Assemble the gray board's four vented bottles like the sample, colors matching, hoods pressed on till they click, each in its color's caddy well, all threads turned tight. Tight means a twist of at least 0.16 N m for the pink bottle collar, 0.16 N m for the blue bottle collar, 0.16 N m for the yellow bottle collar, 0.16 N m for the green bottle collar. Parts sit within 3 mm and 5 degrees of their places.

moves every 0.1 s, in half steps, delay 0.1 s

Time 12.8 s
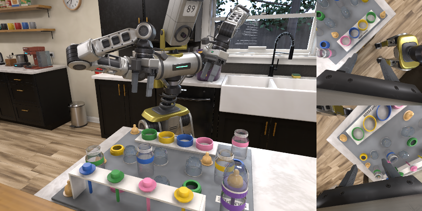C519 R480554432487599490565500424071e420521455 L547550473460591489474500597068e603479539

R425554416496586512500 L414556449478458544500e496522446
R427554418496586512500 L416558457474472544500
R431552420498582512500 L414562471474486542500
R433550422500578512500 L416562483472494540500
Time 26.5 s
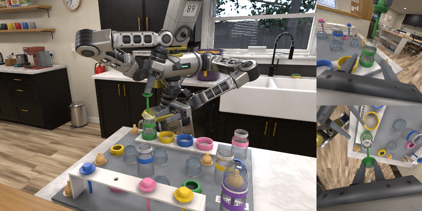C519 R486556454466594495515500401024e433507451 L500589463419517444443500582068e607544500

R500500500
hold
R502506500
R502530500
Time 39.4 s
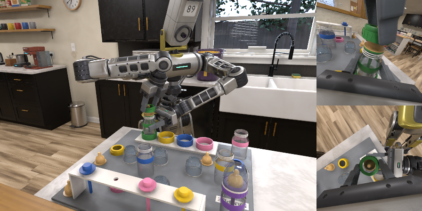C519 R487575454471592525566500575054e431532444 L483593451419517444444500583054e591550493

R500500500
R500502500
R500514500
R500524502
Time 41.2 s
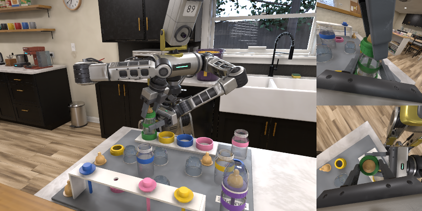C519 R487581455472593525566500575054e430533444 L483593451419517444444500583054e591550493

R498504500500500500509
hold
R500502500
R500500500498500496500
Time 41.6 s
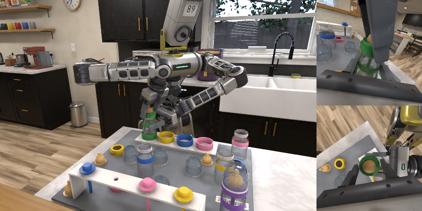C519 R486581455472593525566500575063e430534444 L483593451419517444444500583054e591550493

R500500502492500490500
R498500502486500484500
R496500502482500478500
R498500500480500476500
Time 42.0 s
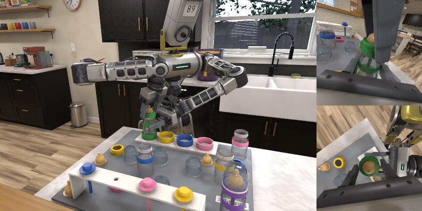C519 R486581455478596520566500575063e427534446 L483593451419517444444500583054e591550493

R502500498478500476500
R506502496480500478500
R506500494486500482500
R504500494492500488500
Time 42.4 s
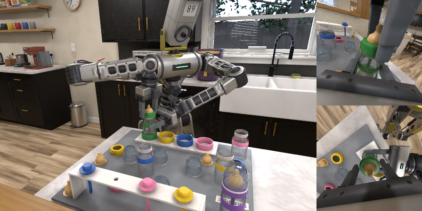C519 R487581455495600504566500575063e418537454 L483593451419517444444501583054e591550493

R502500496
hold
hold
R500500500500500500485
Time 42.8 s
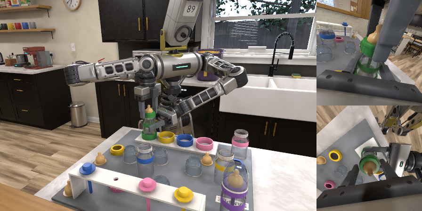C519 R487581454500600501566499575063e416538457 L483593451419517444444500583054e591550493

hold
hold
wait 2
R500500498500500502493
R500500498498500502504
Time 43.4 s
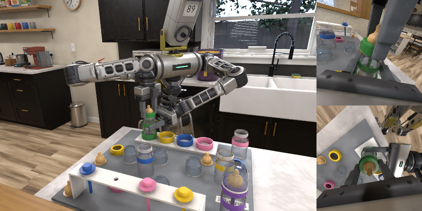C519 R487581454501600501566499575054e416538457 L483593451419517444444500583054e591550493

hold
R498500500
R498500500500500500500
hold
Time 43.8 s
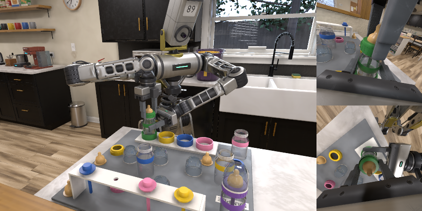C519 R487581454500600501566499575054e416538456 L483593451419517444444500583054e591550493

hold
R500500500500500500510
R500500500500500500509
R500500500
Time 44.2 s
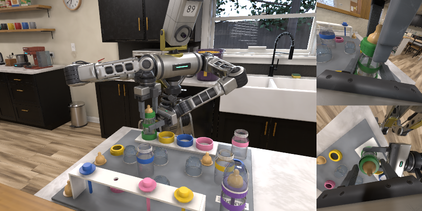C519 R487581454501600501566499575064e416538457 L483593451419517444444500583054e591550493

hold
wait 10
R500474502
R498448502
R498436502498500502500
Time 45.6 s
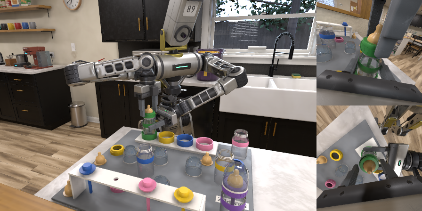C519 R487578454501600501566499575063e416537456 L483593451419517444444500583054e591550493

R498442504
R498464502
hold
hold
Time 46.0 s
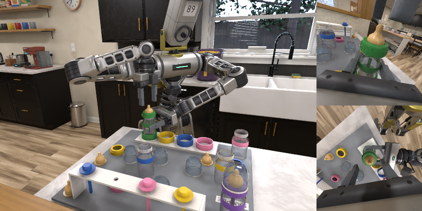C519 R487568454500600500566500575063e418534455 L483593451419517444444500583054e591550493

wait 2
R502500500
R504500500 L504500498 B500500497
R506500498500498500500 L506500498500498500500 B500500493
R506500498 L508500498 B500500488
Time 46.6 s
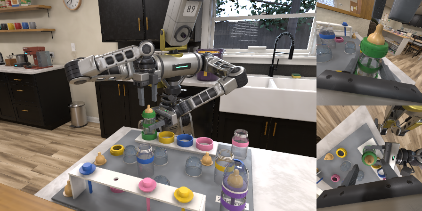C519 R487568454500600500566500575063e418534454 L483593451418517445444500583054e591550493

R508500498500496500500 L508500498500496500500 B500500484
R510500496 L510500496 B500500481
R514500494500496500500 L508500498500496500500 B500500481
R514500494500496500500 L508500498500496502500 B500500483
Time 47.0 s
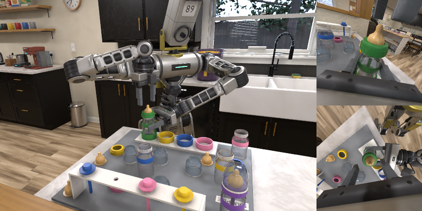C519 R485568455500600500568500574063e416533457 L482593452418517446445501584054e590549490

R516500496500494500500 L510500498500496502500 B500500486
R516500496500494498500 L512500498502496502500 B500500490
R514500496500494498500 L510500498502496502500
R512500496 L510500498500496500500
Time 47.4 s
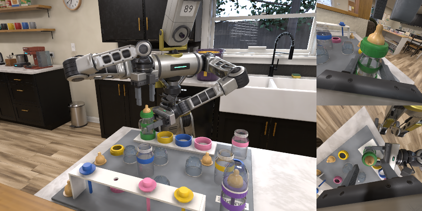C519 R484568455500600500568500573063e415532458 L481592452417517446446501584054e590549487

R512500496500498500500 L512500496500496500500
R508500498500498500500
R504500498 L510502496
hold
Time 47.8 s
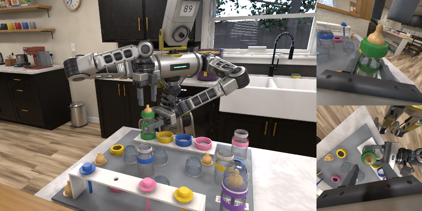C519 R486568454500600500567500575063e417532456 L482592452418516445444500583054e590550487

R502500500
hold
hold
L500500500500500500500
R500504500
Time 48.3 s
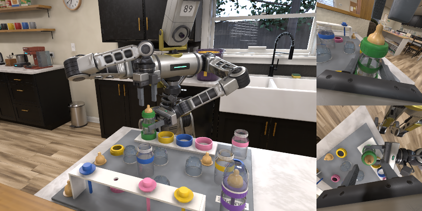C519 R487568454500600500566500575063e417531456 L482592452418516445444500583054e591550487

R500526500
R498552500
R498562500
R498558502
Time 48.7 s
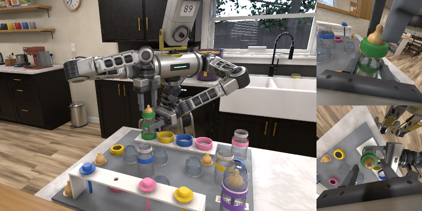C519 R487575454500600500566500575063e416533457 L482592452418516445444500583054e591550487

R500534500
R500512500
hold
R500500500500500500486
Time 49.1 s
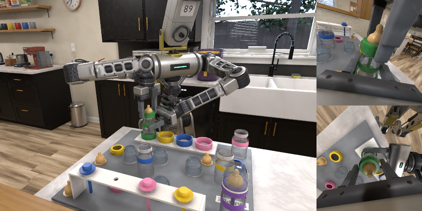C519 R486581454500600500566500575063e415536458 L482592452418516445444500583054e591550487

hold
hold
hold
R500498500500500500493
R500498500500500500504
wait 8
R500500500500544500500
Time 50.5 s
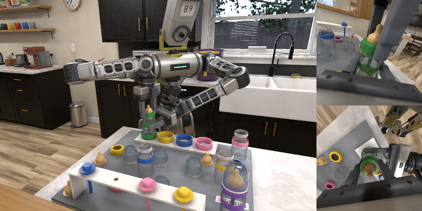C519 R486581454500600500566500575054e415536458 L482592452418516445444500583054e591550487

R500502500500590500500
R500502500500608500500
R500502500500608500500
R498502500500610500500e500492504
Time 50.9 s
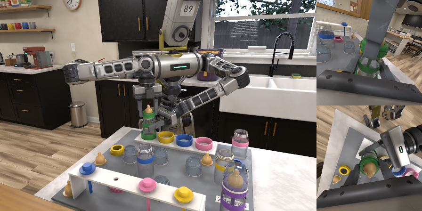C519 R486582454500600500597500523054e415536458 L482593452418516445444500583054e591550487

R498502500500610500500
R498502500500610500500
R498502500502610500500
R498502500502610500500
